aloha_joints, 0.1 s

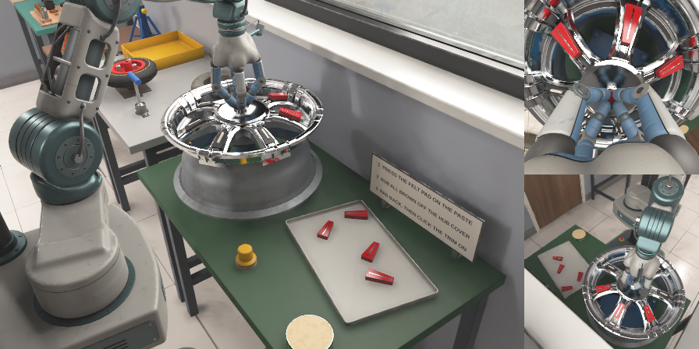R joints -81 57 28 80 0 71 130, 488 339 239, 1 0 -100, -29 -96 -1, 13, tips 0 -16 157, 16 0 157, 0 16 158, -16 0 158. Torso joints 446. Base. Camera 109 -616 747, 33 75 -58, 89 -44 -7
[-1.417, 1.003, 0.490, 1.399, 0.005, 1.244, 2.269, 0.08, 0.000, -0.016, 0.157, 0.016, 0.000, 0.157, 0.000, 0.016, 0.158, -0.016, 0.000, 0.158, 0.446, 0.000, 0.000, 0.000]

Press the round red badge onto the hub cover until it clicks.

[-1.417, 1.004, 0.519, 1.415, 0.005, 1.211, 2.270, 0.08, 0.000, -0.016, 0.157, 0.016, 0.000, 0.158, 0.000, 0.016, 0.158, -0.016, 0.000, 0.158, 0.444, 0.000, 0.000, 0.000]
